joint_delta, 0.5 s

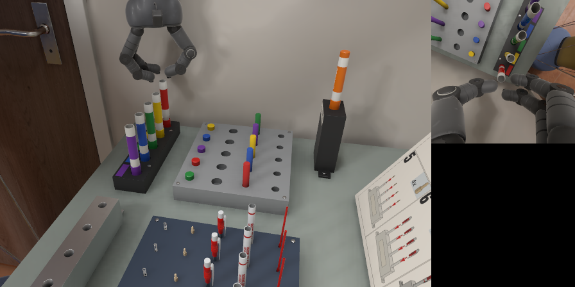R joints 119 7 -106 115 -67 21 14, 569 139 118, 0 -1 -100, -100 -9 1, 14, tips 0 -21 159, 15 22 161, -15 8 156. Torso joints 585. Camera 633 -598 418, 6 83 -55, 100 -8 -1

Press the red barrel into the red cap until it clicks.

R495506506529501488518512t500496499i500502499m500515504
